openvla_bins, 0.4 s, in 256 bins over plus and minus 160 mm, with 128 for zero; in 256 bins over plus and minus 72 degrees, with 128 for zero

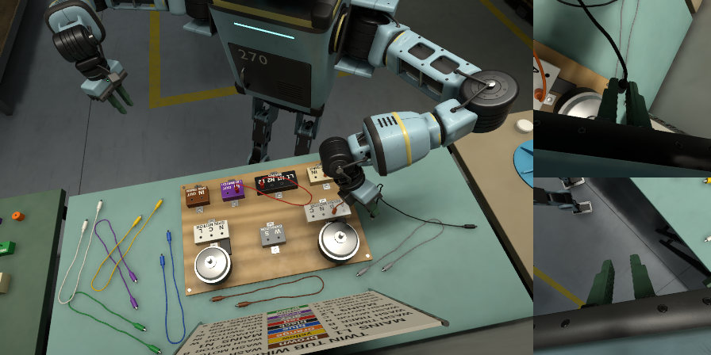R -416 -211 909, 19 52 83, -39 82 -42, 23. L 272 82 797, 57 60 55, 38 41 -83, 12. Base. Camera 916, -5 -48 -88

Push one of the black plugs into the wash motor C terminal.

128 128 128 128 128 128 52 82 122 135 147 166 160 1 128 128 128
